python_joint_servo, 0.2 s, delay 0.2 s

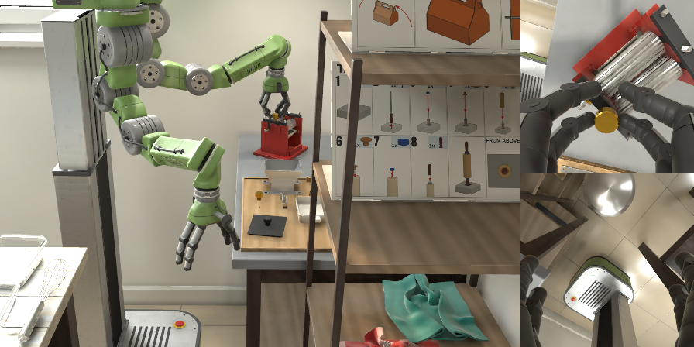R joints 52 -28 77 55 134 129 -138, 315 -493 87, 0 0 -100, -76 -65 0, 126, tips 18 -74 147, 18 74 147, -18 74 147, -18 -74 147. L joints 19 -6 70 51 53 -149 -125, 492 373 171, -3 13 -99, 96 28 1, 15, tips 18 17 144, 18 -13 144, -18 -19 146, -18 19 146. Torso joints 811. Base. Camera 429 -1801 869, 1 92 -40, 100 0 2
right.servo_j([0.902, -0.496, 1.340, 0.956, 2.335, 2.250, -2.417])
right.gripper.move(0.126)
right.move_thumb(0.018, -0.074, 0.147)
right.move_index(0.018, 0.074, 0.147)
right.move_middle(-0.018, 0.074, 0.147)
right.move_ring(-0.018, -0.074, 0.147)
left.servo_j([0.331, -0.106, 1.218, 0.883, 0.920, -2.602, -2.184])
left.gripper.move(0.015)
left.move_thumb(0.018, 0.017, 0.144)
left.move_index(0.018, -0.013, 0.144)
left.move_middle(-0.018, -0.019, 0.146)
left.move_ring(-0.018, 0.019, 0.146)
torso.move(0.811)
base.move(0.000, 0.000, 0.000)

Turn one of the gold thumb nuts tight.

left.servo_j([0.343, -0.071, 1.059, 1.076, 0.954, -2.598, -2.826])
left.gripper.move(0.000)
left.move_thumb(0.018, -0.013, 0.126)
left.move_index(0.018, 0.025, 0.117)
left.move_middle(-0.018, 0.031, 0.110)
left.move_ring(-0.018, -0.030, 0.111)
